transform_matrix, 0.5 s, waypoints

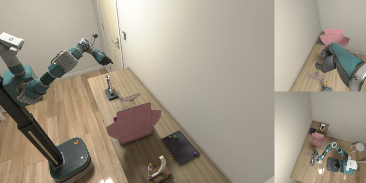R 637 -127 450, 70 -10 -70, -13 -99 1, 14, tips 15 26 124, 15 68 125, 6 43 74, -10 40 66, -21 39 60. Base. Camera 267 -1102 1000, 40 65 -65, 84 -55 -4
matrix: 0.699 -0.130 0.703 0.637 -0.087 -0.992 -0.096 -0.127 0.709 0.006 -0.705 0.450; gripper: 0.014; thumb: 0.015 0.026 0.124; index: 0.015 0.068 0.125; middle: 0.006 0.043 0.074; ring: -0.010 0.040 0.066; little: -0.021 0.039 0.060
base: 0.000 0.000 0.000

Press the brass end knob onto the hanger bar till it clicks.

matrix: 0.700 -0.129 0.702 0.638 -0.088 -0.992 -0.095 -0.128 0.709 0.005 -0.705 0.450; little: -0.022 0.039 0.059
base: 0.012 -0.116 -0.038
